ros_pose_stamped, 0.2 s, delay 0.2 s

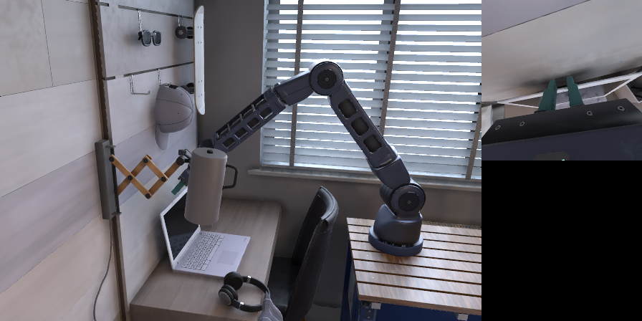R 1012 -2 1022, 64 -3 -77, -5 -100 0, 21. Camera 494 1360 1612, 18 -94 -31, -98 -19 1
pose: {position: {x: 1.0117, y: -0.0018, z: 1.0223}, orientation: {x: 0.939, y: -0.023, z: 0.342, w: 0.007}}
gripper: {position: 0.0210}

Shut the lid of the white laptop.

pose: {position: {x: 0.9934, y: -0.0012, z: 0.9953}, orientation: {x: 0.943, y: -0.022, z: 0.332, w: 0.008}}
